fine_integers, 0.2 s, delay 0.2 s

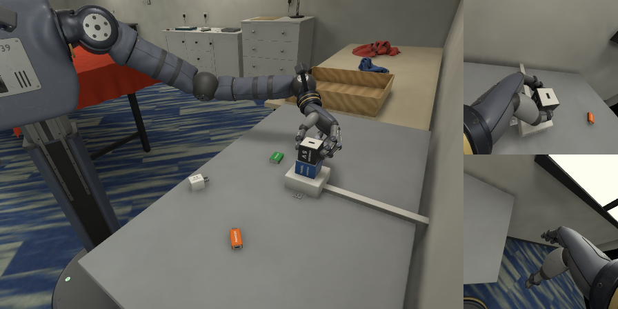R 510 3 268, 0 0 -100, 100 0 0, 96, tips 15 -12 123, 21 106 124, 4 106 125, -13 107 122, -28 104 102. L 529 575 104, 32 -78 -53, -92 -38 1, 46, tips 20 -16 124, 25 -77 126, 8 -76 125, -10 -43 56, -22 -41 51. Camera 889 145 449, -73 41 -55, 53 85 -6
50989,304,26819,22219,22209,-31,9600,1492,-1201,12307,2112,10563,12425,393,10631,12533,-1256,10666,12163,-2816,10434,10224,52936,57492,10382,19616,-13037,10733,4557,1991,-1558,12428,2550,-7652,12565,809,-7576,12538,-1037,-4293,5621,-2194,-4147,5074

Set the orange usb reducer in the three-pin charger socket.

50888,216,26874,22217,22207,-6,9600,1492,-1200,12307,2112,10562,12425,393,10631,12533,-1256,10666,12164,-2816,10434,10224,52003,59563,13992,19521,-13224,10629,7025,1548,-434,12437,2451,-8919,12565,712,-8882,12541,-981,-4045,6132,-2147,-3987,5532
